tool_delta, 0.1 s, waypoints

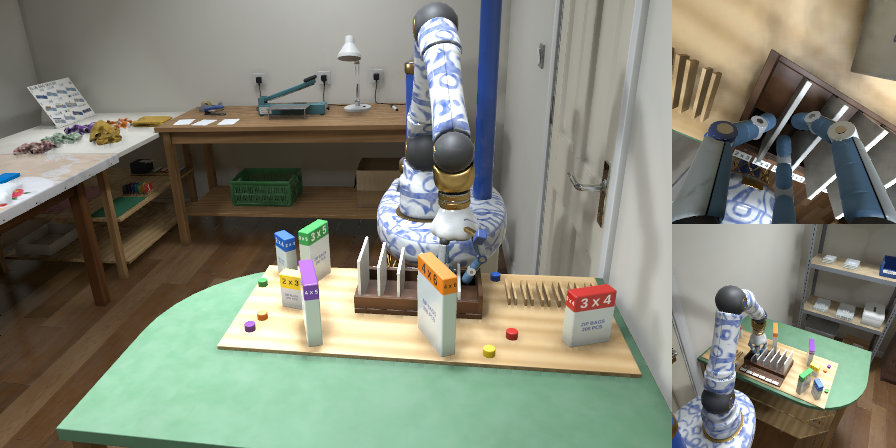R 208 531 989, 4 100 -4, -98 4 20, 22, tips 0 -19 147, 16 9 147, -16 9 147. Base. Camera 596, -2 38 92, 100 5 0

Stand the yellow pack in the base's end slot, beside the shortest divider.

R501500480500500500503t500498500i502502500m498501500 B501500500
